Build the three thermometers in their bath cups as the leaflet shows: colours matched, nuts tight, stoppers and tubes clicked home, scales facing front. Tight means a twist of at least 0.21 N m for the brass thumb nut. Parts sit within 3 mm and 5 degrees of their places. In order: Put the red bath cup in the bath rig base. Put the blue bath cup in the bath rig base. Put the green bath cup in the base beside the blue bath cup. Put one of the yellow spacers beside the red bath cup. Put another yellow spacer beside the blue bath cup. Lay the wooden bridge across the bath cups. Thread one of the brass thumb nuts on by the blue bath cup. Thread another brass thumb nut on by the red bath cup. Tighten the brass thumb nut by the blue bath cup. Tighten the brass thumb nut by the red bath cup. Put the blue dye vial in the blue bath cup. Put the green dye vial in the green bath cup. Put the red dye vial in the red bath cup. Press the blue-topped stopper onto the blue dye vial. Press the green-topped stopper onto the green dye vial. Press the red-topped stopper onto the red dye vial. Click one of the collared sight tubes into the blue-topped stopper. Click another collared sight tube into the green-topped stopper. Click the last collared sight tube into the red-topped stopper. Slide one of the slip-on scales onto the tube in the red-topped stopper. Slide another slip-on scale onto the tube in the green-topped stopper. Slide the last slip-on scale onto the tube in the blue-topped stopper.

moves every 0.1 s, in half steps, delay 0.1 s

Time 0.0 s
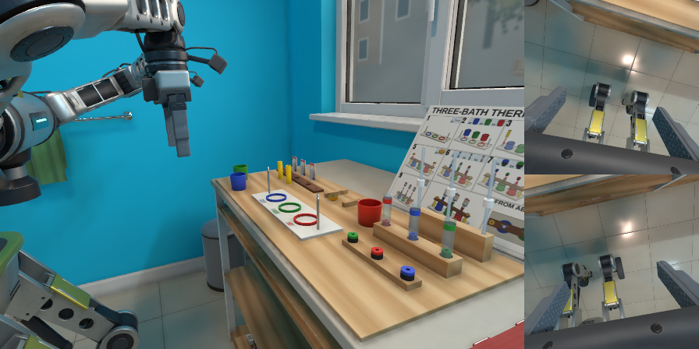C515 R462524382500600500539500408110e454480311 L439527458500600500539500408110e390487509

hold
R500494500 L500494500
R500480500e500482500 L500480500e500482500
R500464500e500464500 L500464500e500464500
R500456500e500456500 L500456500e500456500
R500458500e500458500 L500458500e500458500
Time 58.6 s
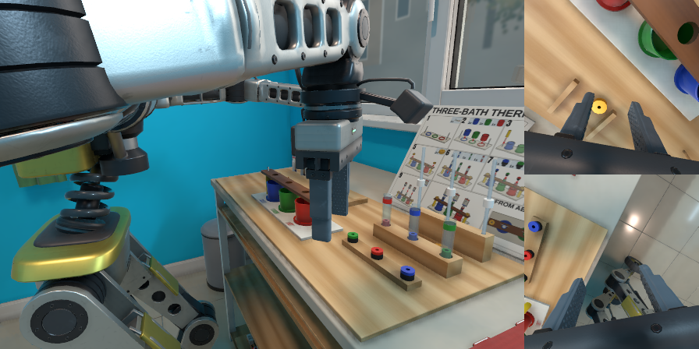C515 R520542336500600500452500412068e475495280 L541563452499600500416500554044e482497491

L530534514502426498500
L520528508500448500500
L509522504500476500500
L504514501
hold
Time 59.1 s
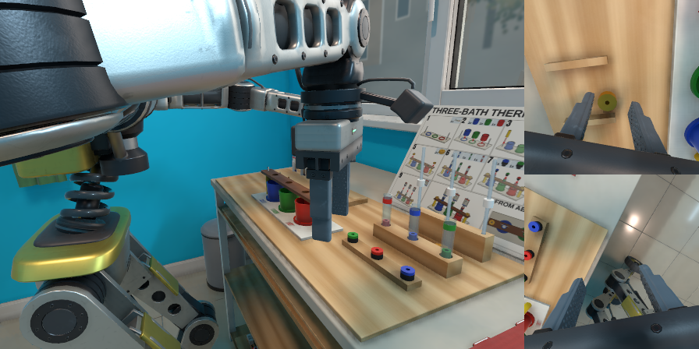C515 R520542336500600500452500412068e475495280 L548572455500600500400500498044e484503485

L500500500500500500500
hold
hold
L501500506
L502502510
L503510512
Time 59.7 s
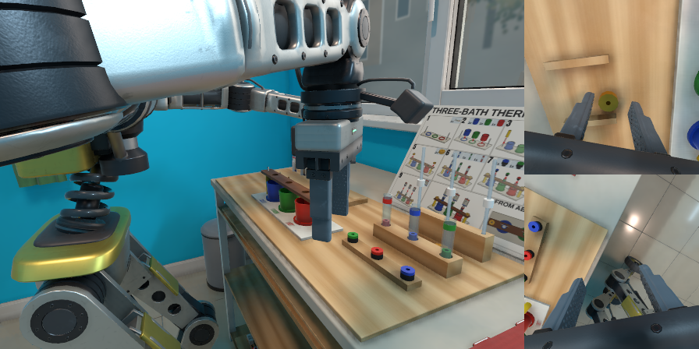C515 R520542336500600500452500412068e475495280 L548572456500600500400500498044e484503485

L504518509
L503526505
L500528502
L498522500
L500510500
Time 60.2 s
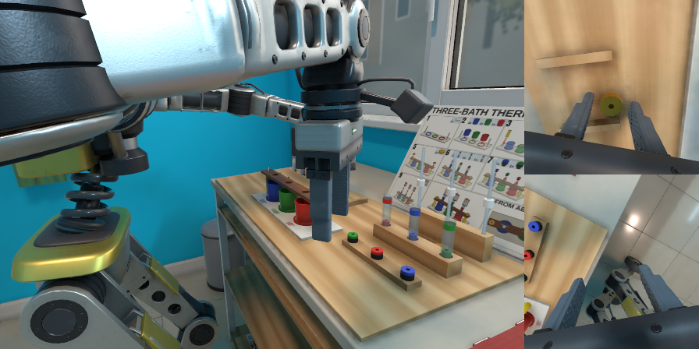C515 R520542336500600500452500412068e475495280 L549578457500600500400500498044e484506485

L500504500
hold
L500500500500500500471
hold
hold
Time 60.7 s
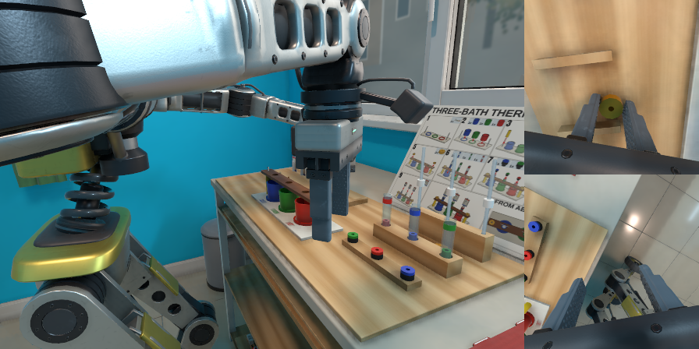C515 R520542336500600500452500412068e475495280 L549579457500600500400500498025e484507484

L500500500
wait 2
L500492500
L500482500
L497466503
L489450504
L472436510
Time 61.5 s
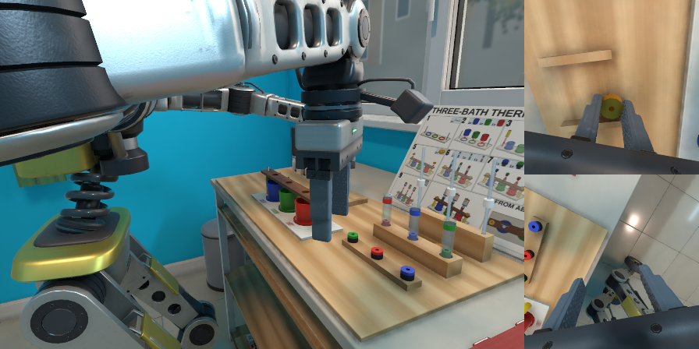C515 R520542336500600500452500412068e475495280 L548575457500600500400500498025e484505486

L451428519
L432432527
L418438530
L411446531
L407452534
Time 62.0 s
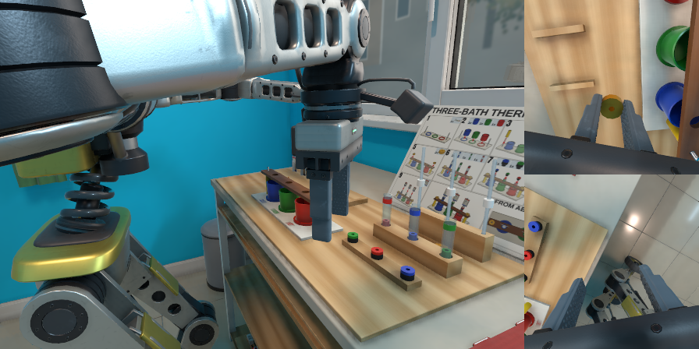C515 R520542336500600500452500412068e475495280 L534558463501600500400501498025e474494502

L406458537
L405464535
L415474531
L430484525
L454500516e460496523
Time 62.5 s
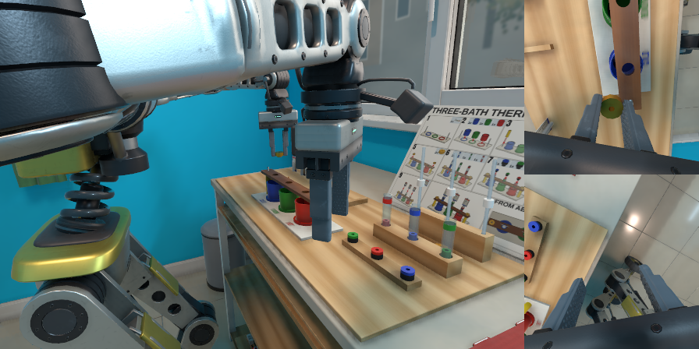C515 R520542336500600500452500412068e475495280 L509547472501600500400501498025e454489519

L475510509
L489508504
hold
hold
hold
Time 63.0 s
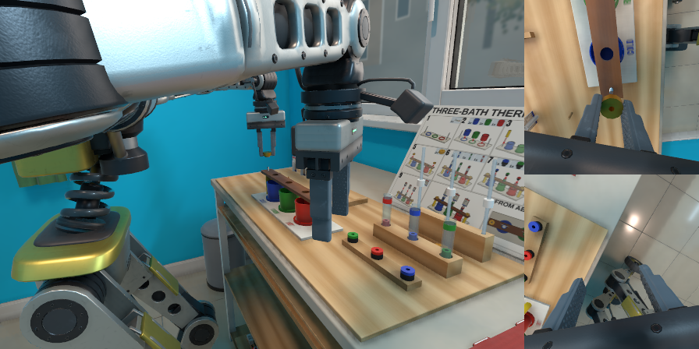C515 R520542336500600500452500412068e475495280 L502547474500600500400500498025e448489522

hold
L500510500
L502522500
L500538500
L500546500
L500538500
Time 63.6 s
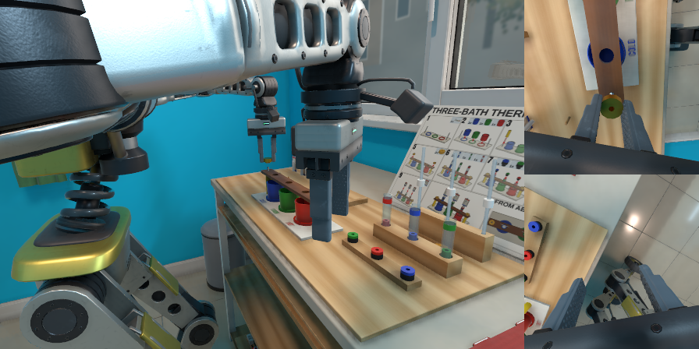C515 R520542336500600500452500412068e475495280 L502554474500600500400500498025e449491522

L500522500
L500510500
hold
hold
R512492510500492500500
R528486518500484500476
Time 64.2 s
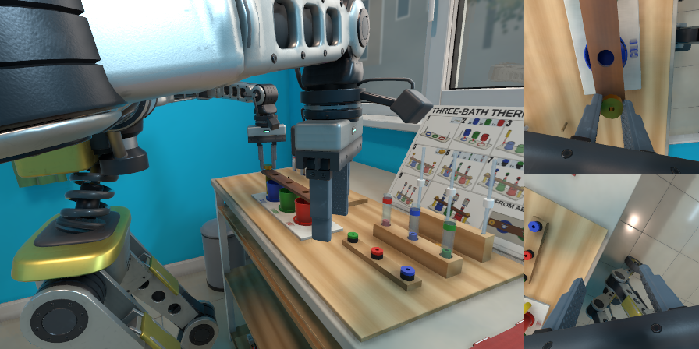C515 R520542336500600500452500412068e475495280 L502558474500600500400500498025e449493522

R548484533500474500500
R565486543500468500500
R582486556500464500500
R593486562500464500500
R596488565500464500500e580460579
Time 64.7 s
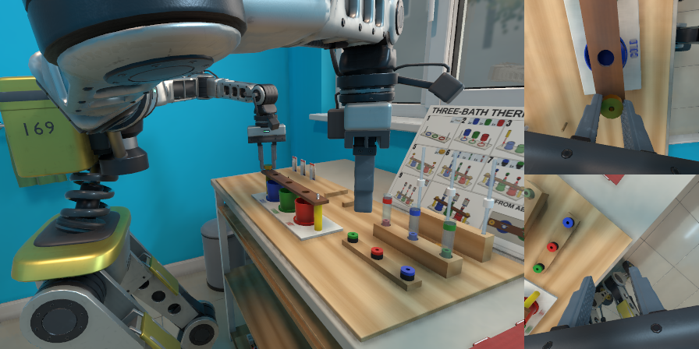C515 R535538346500600500476500403044e490486289 L502558474500600500400500498025e449493522

R596490565500462498500e573466585
R598490565500462498500
R598494565500462500500
R596504565502464498500
R593520564502466498500
